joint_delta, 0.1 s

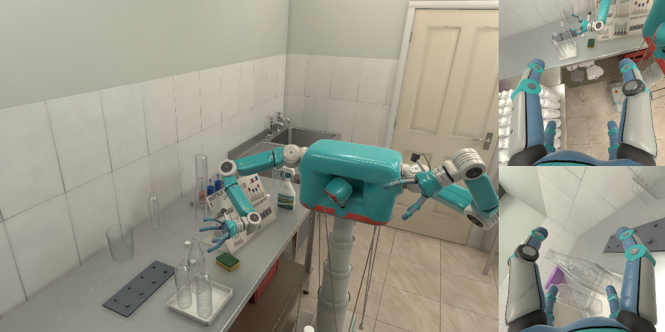R joints 45 69 -80 114 -25 -94 -51, 511 -457 213, 83 -56 -1, 10 17 -98, 123, tips 0 -68 123, 69 0 123, 0 68 123, -68 0 123. L joints 73 61 -18 88 -61 97 -91, 456 227 534, 7 -74 -67, -86 -39 34, 126, tips 0 73 123, 73 0 123, 0 -73 123, -73 0 123. Torso joints 564. Base. Camera 1529 241 1041, -82 -41 -39, -45 89 1

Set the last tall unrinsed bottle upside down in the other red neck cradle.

R486442509453480495586501t500500500i500500500m500500500r500500500 L502500500499500501501500 B500500500
